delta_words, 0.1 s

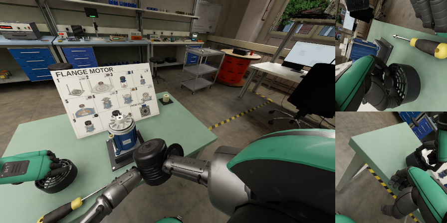R -275 461 -27, 6 100 7, -67 -1 74, 48, tips 15 15 124, 21 78 125, 4 78 125, -13 79 121, -27 81 109. L -346 424 162, -11 91 39, -97 0 -26, 18, tips 17 -23 107, 17 -68 108, 7 -45 63, -10 -43 55, -22 -42 51. Base. Head -33 32. Camera 490, 5 63 77, 100 -8 0

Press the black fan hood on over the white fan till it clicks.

R right 0 open 1t500500500i500500500m500500500r500500501l500500500 L right 6 up 18 away 4 ccw 1 close 15t500496498i501506498m500500500r500500500l500500500 B500500500
